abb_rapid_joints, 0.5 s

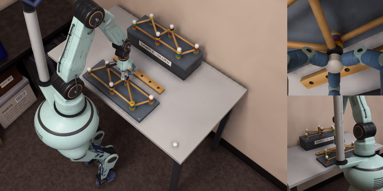R joints -11 16 136 -13 21 -22, 316 49 105, 2 -5 -100, 70 71 -2, 18, tips 0 -18 131, 15 8 132, -15 7 131. Torso joints 288. Base. Camera -190 -947 1576, 29 47 -83, 84 -53 -1
MoveAbsJ [-10.9,15.8,136.5,-13.2,20.7,-22.4], vmax, fine, tool0;
g_MoveTo 18.3;
Set_thumb [0.0,-18.1,131.0];
Set_index [14.9,8.1,131.8];
Set_middle [-14.9,7.0,131.3];
Set_torso [288.1];
Set_base [0.0,0.0,0.0];

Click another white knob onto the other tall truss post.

MoveAbsJ [-10.9,17.8,136.5,-14.5,18.7,-21.0], vmax, fine, tool0;
g_MoveTo 3.5;
Set_thumb [0.0,-3.1,122.0];
Set_index [-8.1,-5.9,107.8];
Set_middle [9.1,-3.1,111.2];
Set_base [0.0,-0.1,0.0];
